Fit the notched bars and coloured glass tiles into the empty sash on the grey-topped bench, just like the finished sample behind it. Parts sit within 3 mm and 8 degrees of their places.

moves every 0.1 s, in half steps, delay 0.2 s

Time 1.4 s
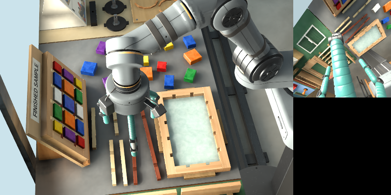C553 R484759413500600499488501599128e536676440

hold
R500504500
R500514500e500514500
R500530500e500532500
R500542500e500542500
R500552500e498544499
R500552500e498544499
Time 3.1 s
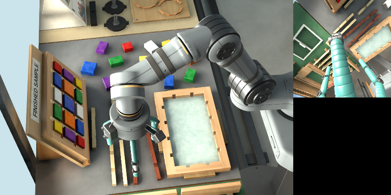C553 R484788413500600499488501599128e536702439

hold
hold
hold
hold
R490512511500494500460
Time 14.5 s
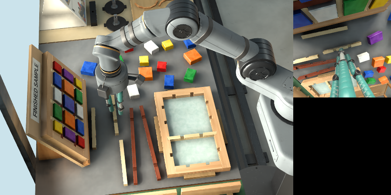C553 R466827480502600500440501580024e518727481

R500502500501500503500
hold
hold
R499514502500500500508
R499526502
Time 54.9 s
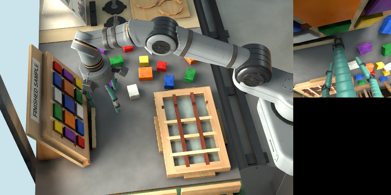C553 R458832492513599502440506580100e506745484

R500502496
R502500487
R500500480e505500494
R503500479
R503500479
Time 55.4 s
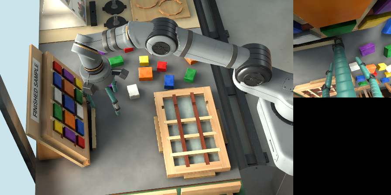C553 R458833490513599502440506580100e505745484

R502500477
R503500470
R503500470
R504500473
R504500473
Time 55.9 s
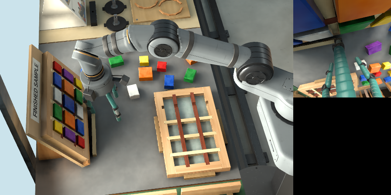C553 R459833483513599502440506580100e506744481

R502500472
R503500470
R503500470
R504500473
R504500473
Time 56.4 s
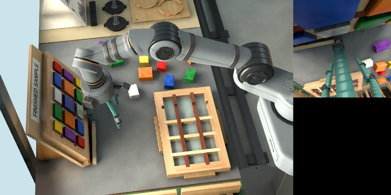C553 R460833476513599502440506580100e507743477

R504500473
R502500477
R501500483
hold
hold
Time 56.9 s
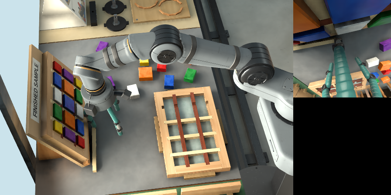C553 R461833469513599502440506580100e507742473

R500500500
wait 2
R499492502
R500482500
R506472492
R512470475
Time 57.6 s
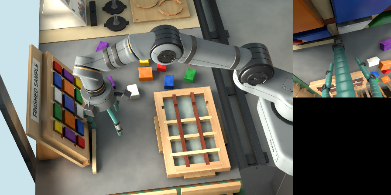C553 R461832469513599502440506580100e507741472

R516478439
R515488403
R510496385500500500500e506500436
R504498385
R497500395
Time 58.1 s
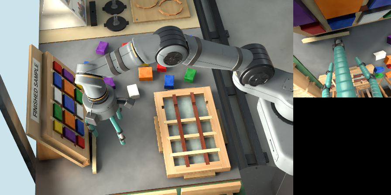C553 R464827453513599502440506580100e510736465

R490502409
R487504434
R487504458
R487504481
R488504492
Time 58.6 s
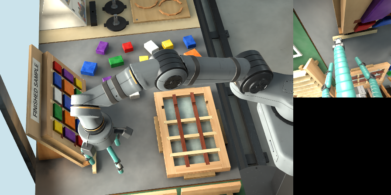C553 R463827429513599502440506580100e508740449

hold
hold
hold
R495514502
R491528500
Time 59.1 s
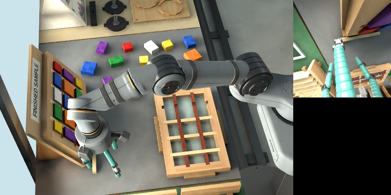C553 R461828428513599501440507580100e506743446

R494530499
R498522499
R500510500
hold
R506500501
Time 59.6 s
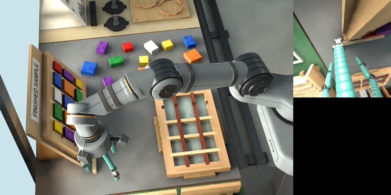C553 R460833428513599502440507580100e504746446

R515500501
R520500500
R520498500
R522500501
R525500503
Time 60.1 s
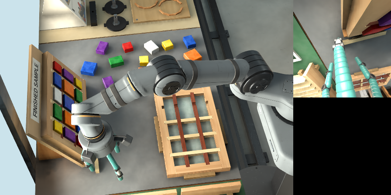C553 R463833428512599501440506580100e506744447

R529498505
R528498507e516488512
R520500505e513494510
R512502503e506496505
Re503502504
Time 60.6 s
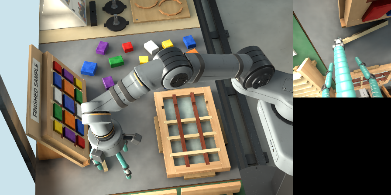C553 R469833429512599502440506580100e511740449

hold
hold
hold
R498490499500500500460
R496482500500500500460
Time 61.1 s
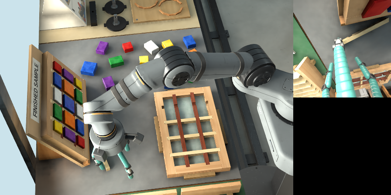C553 R470833429513599501440507580100e512740450

R489474508500498500460
R479474521499492502460
R454484545498476510460
R435496567497460516460
R437502568497462516463
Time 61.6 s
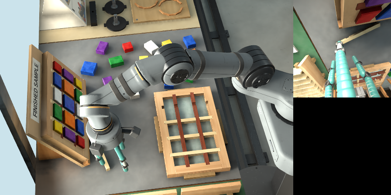C553 R467828432511599501436506577073e511738451

R452502550497472512500
R470504530497484507500
R482504516
R492504507
hold
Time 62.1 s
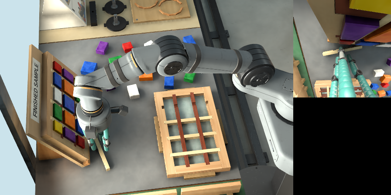C553 R454829445500600500418501558032e509739460

hold
hold
R503514499500504500500
R505528498500508500500
R504528497
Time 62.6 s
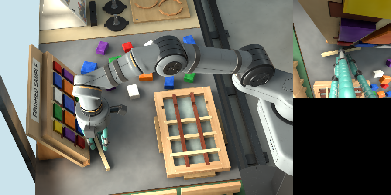C553 R453829446500600500419500558032e508740460

R501520498
hold
hold
R499500502
hold
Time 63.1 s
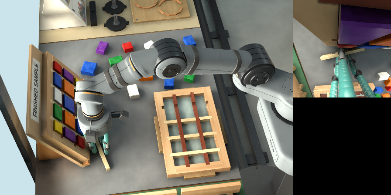C553 R454834446500600500421500561032e508742460

R500500500500500500478
R500500500
hold
hold
hold
hold
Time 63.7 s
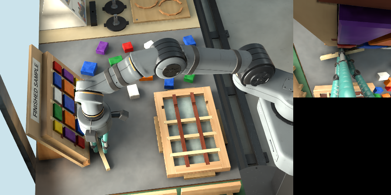C553 R454835446500600500421500561021e508742460

hold
hold
R500498500
R500484500
R504466502500502500500
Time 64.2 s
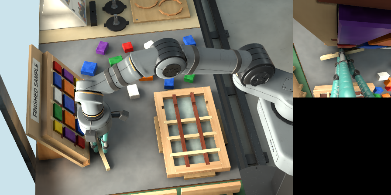C553 R454834446500600500421500561019e508742460

R526448515501512498500
R553440529502526496500
R579454544503546495500
R595476552503560493500
R598492551502568492500e561462549
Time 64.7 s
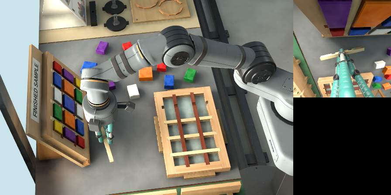C553 R461823450500600500429500571019e514734463

R591498547500570491500e557472549
R585500545498570490500e548470543
R580500542498570490500e545472541
R579500539498570490500
R580500542495568491500
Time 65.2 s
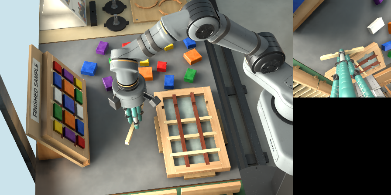C553 R485821463506600498485503599019e530722475

R580500542494568493500
R580500542494568493500
R585500545494568493500
R589502546494566495500
R581504543495556496500
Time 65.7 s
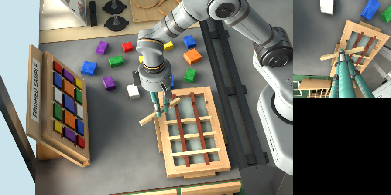C553 R506822475509599489547506588019e545714487

R569506537495542496500
R550510526497526496500
R533512518499516497500
R519512511501508498500
R511510505500504500500
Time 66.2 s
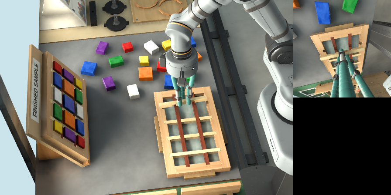C553 R524824485506598482579507561019e561709497

R505510503
R502508501
hold
hold
hold
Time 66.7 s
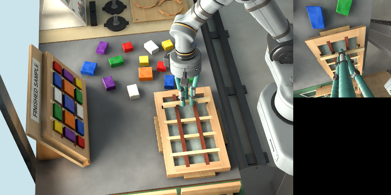C553 R526826486505598482580507559019e561709498

hold
R499506502498500499500
R499510502498502499500
R499510502497502501500
R499508502
R496506500
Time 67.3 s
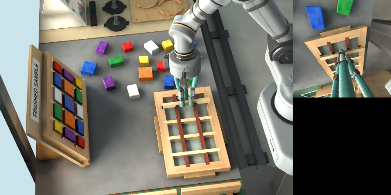C553 R526827486505598481581507558019e560710498

R492502498
R494504499501500503500
R497504501500500504500
R499504506500500504500
R498504510501500503500
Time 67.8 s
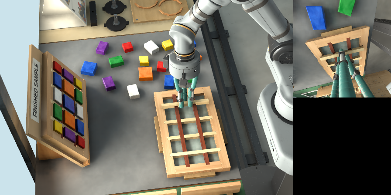C553 R525829486503598480581509558019e560711499

R499504506508500502500
R499506502516500503500
R500506500522500504500e506498469
R498508499523500502500
R500506500517500501500
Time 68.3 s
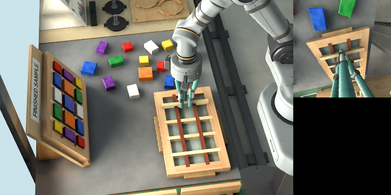C553 R525829486501599488580507559019e561710497

R500506500508500502500
R503504499
R505504498503500499500
R503504499
R500506500
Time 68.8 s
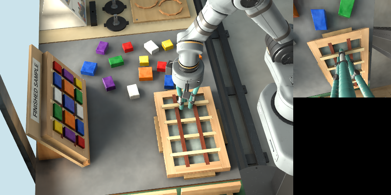C553 R525831486499600498580502559019e561710492

R499506502
R499506502
hold
hold
hold
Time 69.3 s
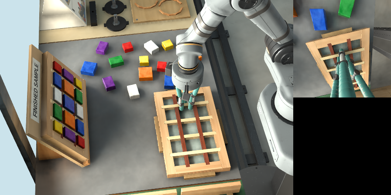C553 R525832486500600499580501559019e559710491

R499502502500500500510
R499502502500500500505
hold
hold
R497490501
R497470501
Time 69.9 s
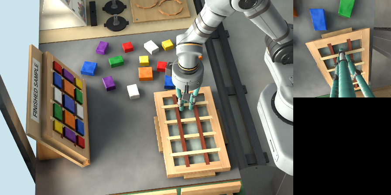C553 R525832486500600499580501560024e559710491

R500450500
R502440501
R500450500
R500476500
hold
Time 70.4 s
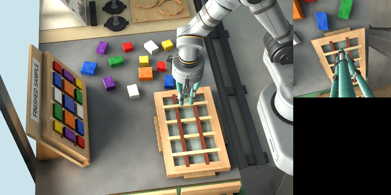C553 R525823486499600499580501559024e566706492

R500502500
hold
B500497500
B500488500
B500476500
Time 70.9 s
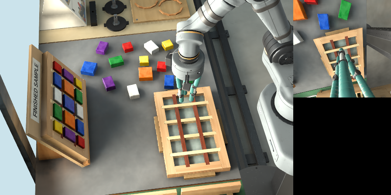C553 R525820486500600499580501560024e567705492

B500463500
B500452500
B500444500
B500438500
B500435500
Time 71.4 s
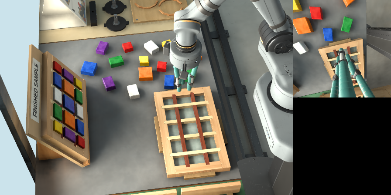C553 R523820500500600500580500560024e565705506

B500436500
B500439501
B500445501
B500453500
B500463500
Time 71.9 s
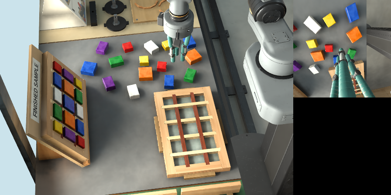C553 R519820534500600499580501560024e562705540

B500475500
B500488500
hold
hold
R490500489500496500540 B500499500
